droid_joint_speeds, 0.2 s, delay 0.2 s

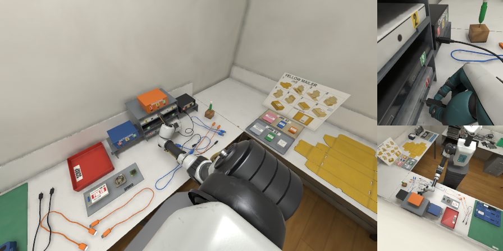R joints 17 12 61 -39 -57 130, 535 -462 54, 60 -13 -79, -21 -98 0, 1, tips 17 35 124, 16 57 126, 7 45 63, -10 43 56, -22 42 51. Torso joints 448. Base. Head -50 48. Camera 42 -65 748, 43 -51 -75, -77 -64 0

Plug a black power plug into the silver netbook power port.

[0.07, -0.01, -0.10, -0.03, -0.01, 0.04, 1.00, 0.000, 0.000, 0.000, 0.000, 0.000, 0.000, 0.000, 0.000, 0.000, 0.000, 0.000, 0.000, 0.000, 0.000, 0.000, 0.000, 0.000, 0.000, 0.00, 0.00, 0.00]
